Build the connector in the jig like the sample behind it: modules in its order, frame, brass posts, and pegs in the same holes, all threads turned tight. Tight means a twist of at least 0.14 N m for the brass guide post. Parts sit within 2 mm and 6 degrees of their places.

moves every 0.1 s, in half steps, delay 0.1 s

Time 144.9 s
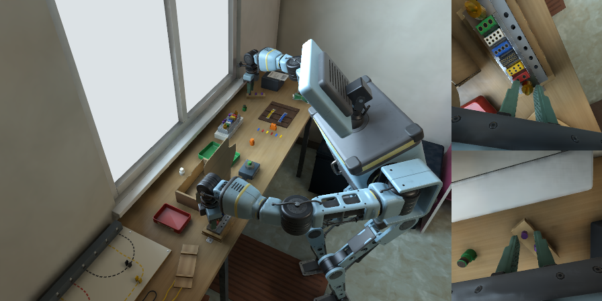C541 R532779692499600500546500589025e585710637 L485775454500600500541500409025e554716419

L501500498498390499500
L501500498498390499500e498496504
L500500500498390499500
L500498500500390500500
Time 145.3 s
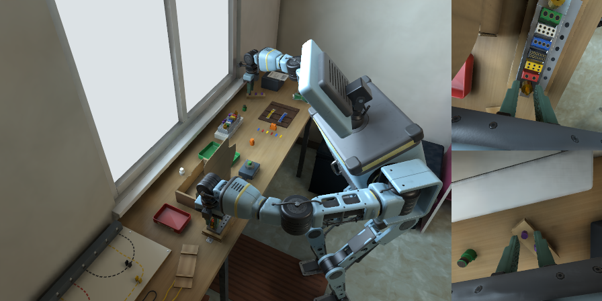C541 R532779692499600500546500589025e585710637 L485775454500600499595500468025e554716419

L500500500500390500500
L501502498497388501500e500498500
L502500501498390499500
L499498502500390500500
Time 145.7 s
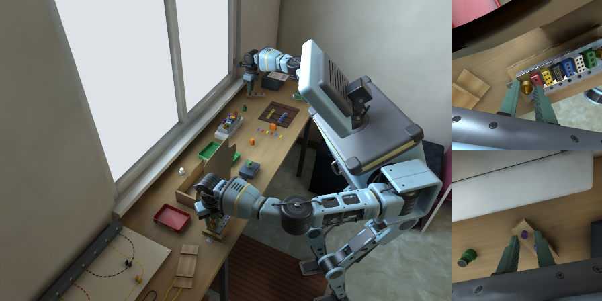C541 R532779692499600500546500589025e585710637 L485775454500600499587500548025e554716419

L500500500500390500500
L500500500498390499500e502496501
L500500500498390499500
L500500500497390501500
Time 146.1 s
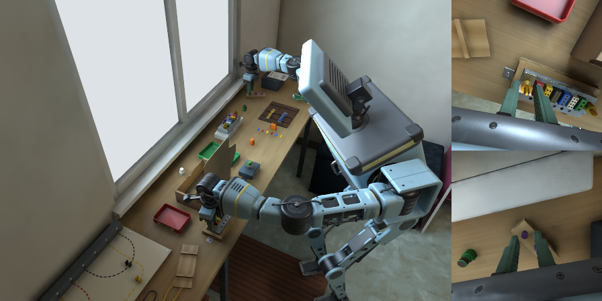C541 R532779692499600500546500589025e585710637 L485775454501600500524500597025e554716420

L501502498497388501500
L500500500500388500500e503498495
L500498500500390500500
L500498500499390502500
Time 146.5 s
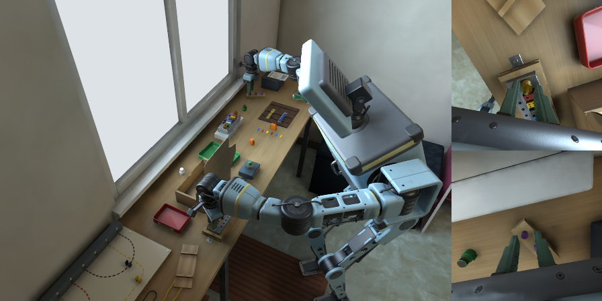C541 R532779692499600500546500589025e585710637 L485775454501600500444500583025e554716419

L499500502499398502500
L499500502500436500500
L500500500500476500500
L500500500500496500500
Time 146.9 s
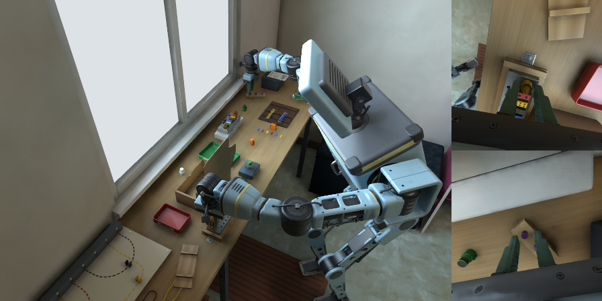C541 R532779692499600500546500589025e585710637 L485775454500600501407500538025e554717419

L500500500500500500475
hold
hold
hold
L499500502500508500500
